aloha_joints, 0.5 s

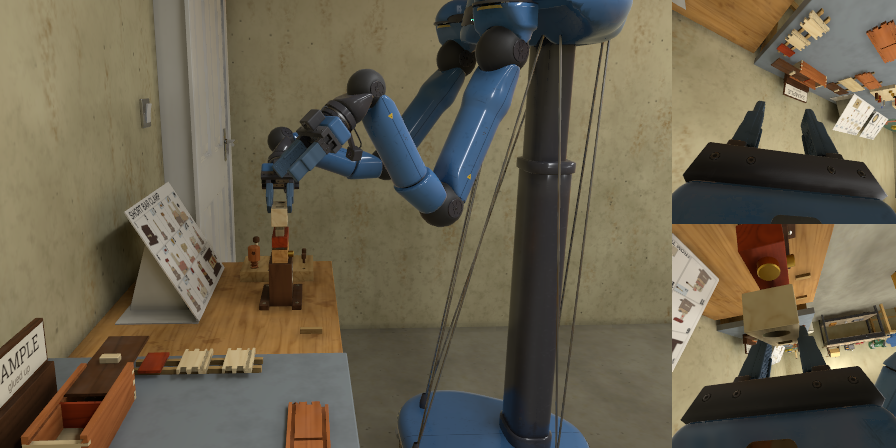R joints -18 31 79 47 -90 -63, 581 122 247, 0 77 -64, -100 0 0, 38. L joints 30 21 127 0 -97 0, 543 484 386, 66 39 -64, -50 87 1, 52. Torso joints 685. Base. Camera 499 1584 540, -4 -97 -23, -100 4 0
[0.524, 0.358, 2.217, -0.002, -1.700, -0.006, 0.55, -0.322, 0.539, 1.383, 0.814, -1.566, -1.099, 0.40, 0.685, 0.000, 0.000, 0.000]

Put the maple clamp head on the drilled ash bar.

[0.524, 0.358, 2.216, -0.002, -1.699, -0.006, 0.55, -0.322, 0.532, 1.358, 0.813, -1.542, -1.123, 0.55, 0.685, 0.000, 0.000, 0.000]
